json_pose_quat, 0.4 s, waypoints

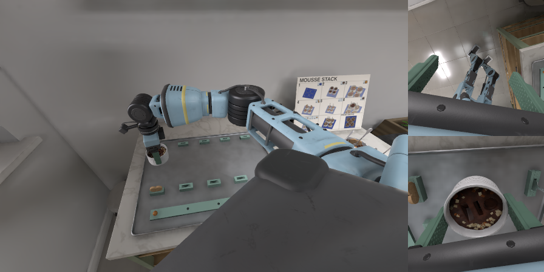R 569 -153 96, 0 0 -100, 94 -35 0, 82. L 303 332 335, -1 0 -100, 49 -87 -1, 110. Base. Head -39 42. Camera 149 -53 538, 57 -47 -67, -64 -77 0
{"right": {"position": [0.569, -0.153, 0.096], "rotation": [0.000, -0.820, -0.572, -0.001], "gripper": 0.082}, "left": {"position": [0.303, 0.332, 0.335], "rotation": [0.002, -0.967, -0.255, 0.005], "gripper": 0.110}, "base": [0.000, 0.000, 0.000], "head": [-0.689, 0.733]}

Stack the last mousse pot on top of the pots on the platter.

{"right": {"position": [0.498, -0.250, 0.175], "rotation": [0.001, -0.834, -0.551, -0.003], "gripper": 0.074}}
